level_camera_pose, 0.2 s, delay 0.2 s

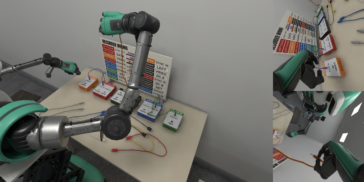R -105 264 633, -17 32 93, -98 0 -18, 0, tips 18 36 106, 19 55 108, 7 45 63, -10 43 56, -22 42 51. L -465 738 927, 4 88 47, -99 -1 10, 10, tips 18 -29 106, 17 -65 108, 6 -43 74, -10 -40 66, -21 -39 60. Base. Camera 917, -1 70 71, 100 1 0
R474566408483532593402500482000t500500500i500500500m500500500r500500500l500500500 L384685482504588547401499510010t500500500i500500500m500500500r500500500l500500500 B500500500

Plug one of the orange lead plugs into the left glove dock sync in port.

R467571407484547587402500482000t500505497i501495497l501500501
